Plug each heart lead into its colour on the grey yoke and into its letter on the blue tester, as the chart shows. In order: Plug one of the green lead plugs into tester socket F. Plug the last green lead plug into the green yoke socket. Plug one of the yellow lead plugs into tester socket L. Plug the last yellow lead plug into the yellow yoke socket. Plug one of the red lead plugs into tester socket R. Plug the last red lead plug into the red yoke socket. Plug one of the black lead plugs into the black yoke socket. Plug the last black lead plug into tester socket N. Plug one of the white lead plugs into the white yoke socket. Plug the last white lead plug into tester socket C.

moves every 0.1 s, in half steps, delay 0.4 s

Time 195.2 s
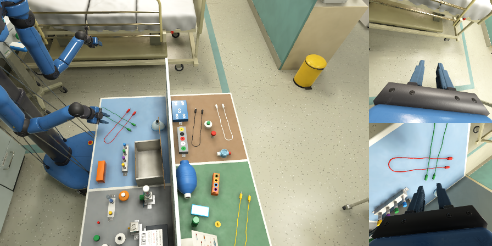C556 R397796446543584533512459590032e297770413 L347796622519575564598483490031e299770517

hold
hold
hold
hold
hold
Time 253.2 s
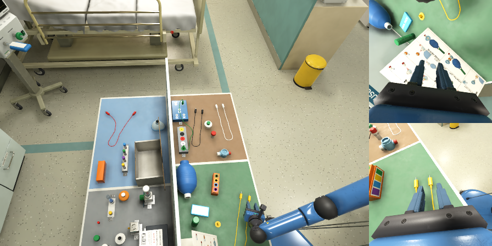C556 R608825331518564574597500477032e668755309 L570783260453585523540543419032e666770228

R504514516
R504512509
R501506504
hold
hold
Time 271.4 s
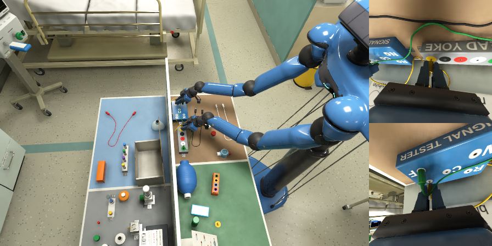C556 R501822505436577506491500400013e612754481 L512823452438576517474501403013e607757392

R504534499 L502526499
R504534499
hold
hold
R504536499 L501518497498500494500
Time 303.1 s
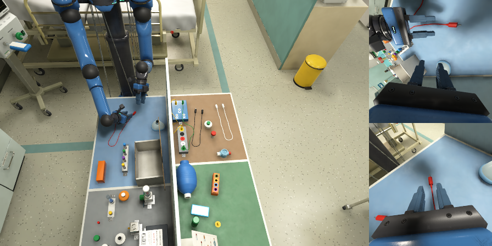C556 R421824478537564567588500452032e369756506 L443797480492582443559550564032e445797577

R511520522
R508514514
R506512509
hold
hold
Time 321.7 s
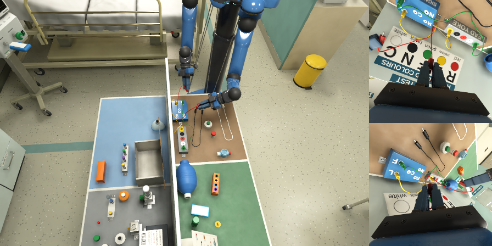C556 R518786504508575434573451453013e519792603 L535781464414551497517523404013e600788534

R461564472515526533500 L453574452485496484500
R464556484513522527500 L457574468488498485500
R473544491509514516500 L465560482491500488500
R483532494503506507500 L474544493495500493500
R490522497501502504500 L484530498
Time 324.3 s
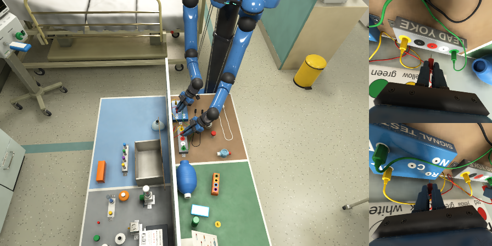C556 R503816482447577463558501418013e526780583 L514813434429567479526497403013e586776521

R500514500 L500514500
R500514500 L501512502
R501510502 L500510500
L500512500
L500508500
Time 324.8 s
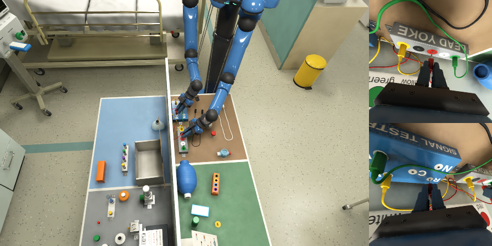C556 R503821482447577463558501418013e526780583 L513819434429567478526497404013e586776521

L500504500501500497500
hold
hold
R501512502 L503510501
R501520504503502497500 L503516503
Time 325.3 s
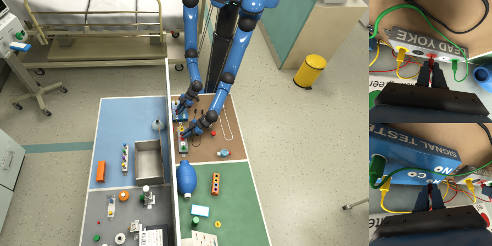C556 R503822482447576463558500418013e526781583 L513821434429567478526497404013e586776521

R504524505 L505520502501500497500
R505526507 L505524502502500495500
R507532506505498496500 L507528501
R507536506 L507532501
R505538507508500493500 L507532501504502494500
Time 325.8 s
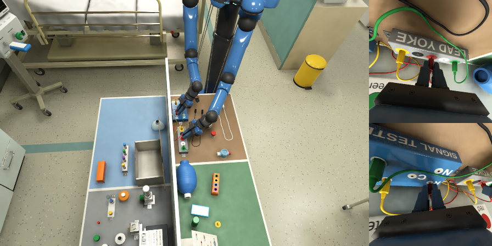C556 R503823482447576463557500418013e526780583 L513822435429567478526496404013e586776521

hold
hold
hold
R504534505509500494500
R504532505
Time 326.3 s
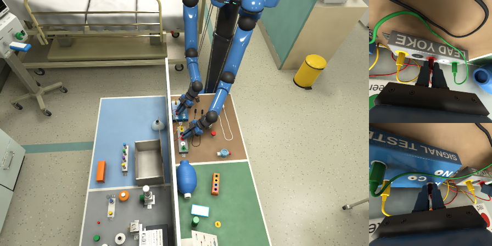C556 R504824482447575461557498418013e526780584 L513823435429566478526495404013e586776520

R501524504507500495500 L503520503504500494500
R499516503506500498500 L501512502503500497500
R497506499 L498504501504500499500
R495498498502500499500 L496496500502500499500
hold
R497496497 L497494499
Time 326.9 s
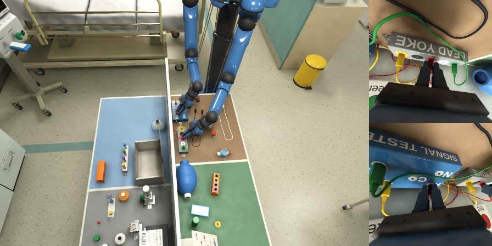C556 R504824483447576462557499418013e526781584 L514823435429567478526496404013e586776520

L497494499499500503500
hold
hold
R497502499500498500500 L498500501
R496508500501498497500 L497504499500500500500
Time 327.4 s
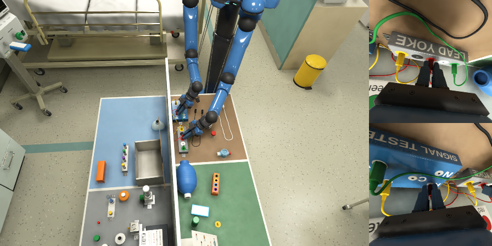C556 R504824482447577464557500418013e526781583 L514823435430568478526497404013e586776521

R495514498503500497500 L497508499
R495520498503500497500 L497514499502502499500
R496526500505500496500 L497518499
R496530500506500493500 L497522499503500497500
R496532500 L497524499
hold
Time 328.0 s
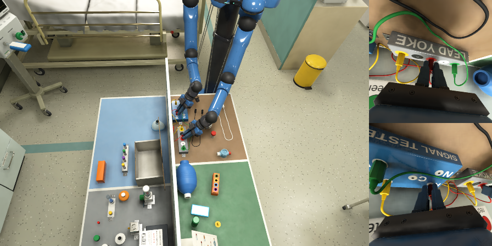C556 R504824482449578464558500418013e526780583 L513823435429567478526497404013e585776520

hold
R496516500504500499500 L497514499502502499500
R495510498 L497508499
R495502498503500501500 L497500499502500499500
R495496498 L497494499501500502500
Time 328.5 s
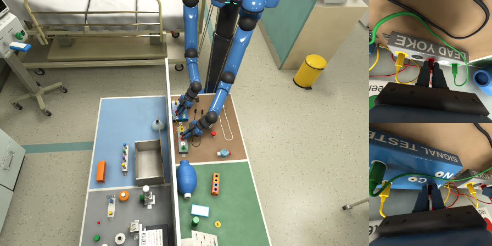C556 R504825482450579464558500418013e526779582 L513824435429567479526497403013e585775519

R495494498499500503500 L498492501499500503500
hold
hold
R496494500496500501519 L498492501499500503519
hold
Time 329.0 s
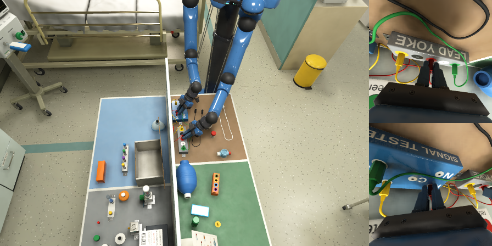C556 R504825482450579466558501418013e526780582 L513824434429567480525498403013e586776520

hold
hold
hold
hold
R503498501 L503502501
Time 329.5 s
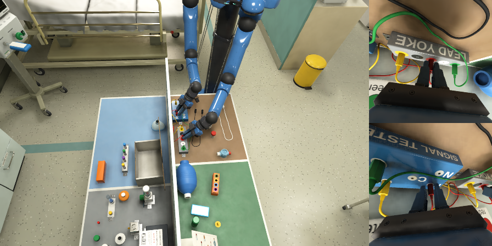C556 R503825482449579465558501418028e526780583 L513824435429567480525498403013e586776520

R509482505 L509494501
R519464514 L517484504
R524448527501494502500 L523474508
R521438541500484504500 L527468513502498499500
R509440561497472510500 L525462520506494500500
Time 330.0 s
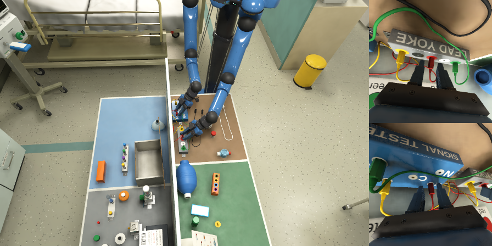C556 R503824482449578465558500418032e526780583 L513822435428566479525498403032e586776520

R494450578497460514500 L521458526509488501500
R485464588498456516500 L510460535515480500500
R483474593500458517500 L499466541522472500500
R486484594502458516500 L496470545524470501500
R486494596502460516500 L494474545523470504500
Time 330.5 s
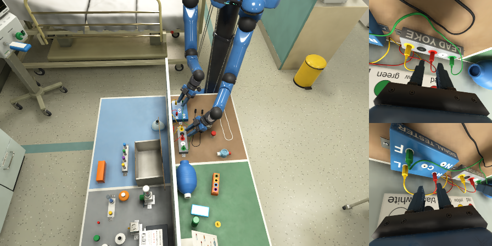C556 R508809494452575455570503429032e526787593 L520814438429567479529500404032e589780524

R484502595502464516500 L496478545523470504500
R482506595505464517500 L497480546522470502500
R475506594507464519500 L498482548520468503500
R465508589510466520500 L496484549521468504500
R444506576511470523500 L496486549522470506500
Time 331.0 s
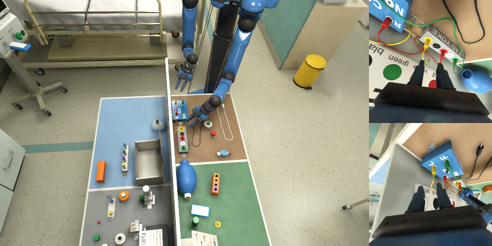C556 R504804520463569438591515462032e522798625 L520805450434571474553519417032e590786534

R427504561513474527500 L498486548522470506500
R414500543515480526500 L500488548521468504500
R403496528518484523500 L498488548521468504500
R400490520518488519500 L496488549520468507500
R400486514517492517500 L498488548520470507500
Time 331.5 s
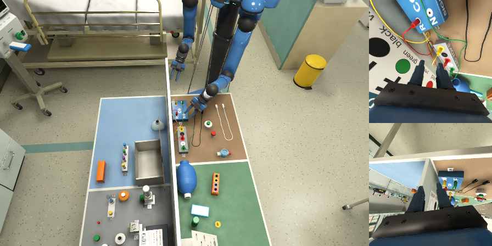C556 R492805544470568433593535494032e523797653 L519800463440574470573536443032e591790543

R401482511518494512500 L500488548519470505500
R403478511519496510500 L499490546517472506500
R408474511520496507500 L499490541515474505500
R418476509519496505500 L499492535515478505500
R434478507515498505500 L498494529512482504500
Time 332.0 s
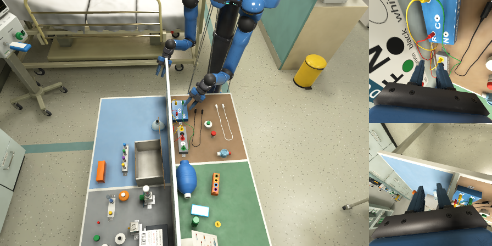C556 R466803551466573440585551513032e526798646 L519797477445577467584549475032e591793551

R453482506512498502500 L500496522508486503500
R475490503 L501496513
L502498506
R500500500 L503500501502500499500
hold
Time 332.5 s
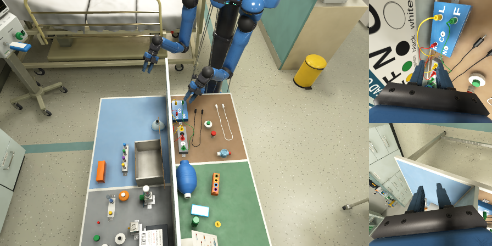C556 R444797553464580451581552525032e512798628 L518795487449579466584554501032e591795555

R500500500501500502500
hold
hold
hold
B498502496
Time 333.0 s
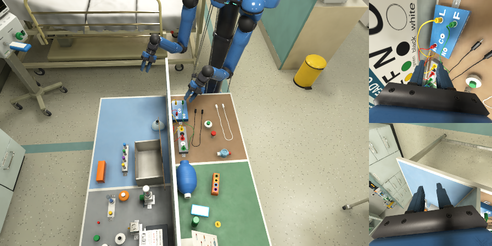C556 R441796553464580453581552526032e509797626 L519794488450579466584554503032e592795556

B493505490
B488509483
L503496503 B483513476
B478517469
B474520463
B470523458
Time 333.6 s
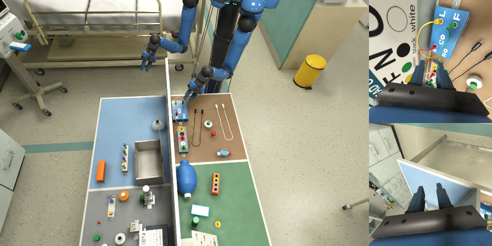C556 R441797556463580453581552526032e510797627 L518795489449580467584554502032e592795556

B467527452
B464530447
B462532443
B459534439
B457536436
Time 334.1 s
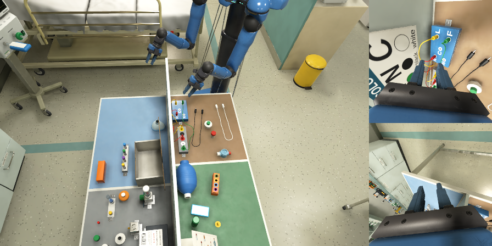C556 R449796575458580457584552516032e527797640 L517794500446580472584554493032e599795559

B455537434
B455538432
B454539431
B454539432
B454538432
